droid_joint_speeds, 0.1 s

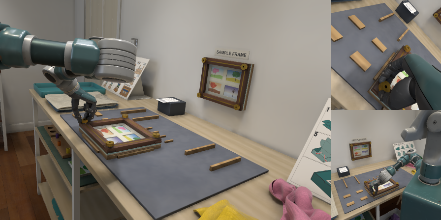R joints 88 59 -106 137 38 -82 99, 436 -152 864, 1 1 -100, 97 -22 1, 15, tips 12 32 123, 24 58 124, 8 65 126, -10 43 56, -22 42 51. Torso joints 642. Base. Camera -231 -837 1188, 86 43 -27, 47 -88 10

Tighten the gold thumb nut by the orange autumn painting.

[-0.06, -0.17, 0.08, -0.04, 0.08, -0.37, 0.42, 0.99, 0.013, 0.000, -0.001, 0.000, 0.000, 0.000, 0.000, 0.000, 0.000, 0.000, 0.000, 0.000, 0.000, 0.000, 0.000, 0.000, 0.000, 0.000, 0.00]
